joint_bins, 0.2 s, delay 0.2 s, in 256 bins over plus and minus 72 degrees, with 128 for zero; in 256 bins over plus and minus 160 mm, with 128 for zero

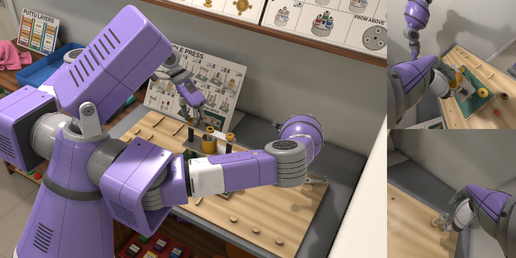R joints 120 54 -121 72 88 -34 24, 626 -380 146, 0 0 -100, 100 0 0, 52, tips 15 14 124, 24 80 125, 6 80 125, -10 40 66. L joints 108 26 -85 84 114 -66 -47, 488 -29 230, 0 -1 -100, 18 98 -1, 22, tips 15 -28 124, 24 -65 125, 6 -65 125, -10 -42 56. Torso joints 474. Base. Camera -414 -585 1100, 65 39 -65, 52 -85 1

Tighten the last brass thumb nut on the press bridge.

128 128 128 128 128 128 128 138 128 128 128 128 128 128 128 128 128 128 128 128 130 132 125 136 120 137 148 69 127 130 128 128 125 128 128 126 128 128 128 128 128 128 128 128
